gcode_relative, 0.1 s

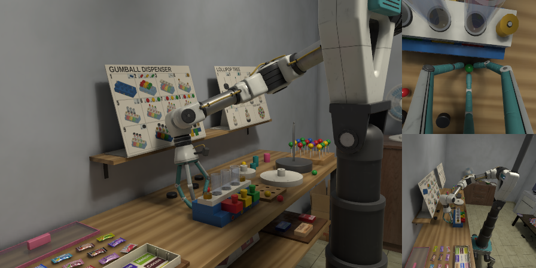R 487 96 822, -25 0 -97, 25 97 -7, 28, tips 0 -21 199, 17 10 199, -17 10 199. Base. Camera -308 808 1235, 72 -68 -16, -69 -72 -4

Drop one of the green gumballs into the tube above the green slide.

G91 G1 X0.2 Y0.0 Z-0.7 A0.0 B0.0 C0.0 S19.8
M100 (thumb) 0.0 1.5 0.8
M100 (index) 1.1 0.7 2.2
M100 (middle) -1.5 0.9 2.5
